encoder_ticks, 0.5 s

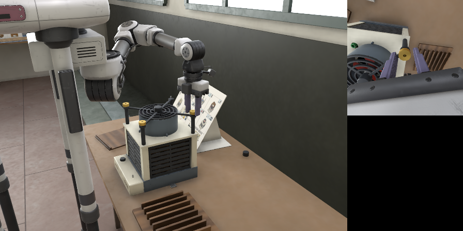R joints -61 108 78 137 69 84 -98, 545 -64 291, 0 0 -100, 34 -94 0, 35. Torso joints 690. Base. Camera 37 -982 725, 39 83 -40, 90 -43 -2
1357,3277,2941,3612,2836,3007,937,35,690,0,0,2048

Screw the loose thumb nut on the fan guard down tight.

1350,3313,2953,3614,2825,2973,396,14,690,0,0,2048
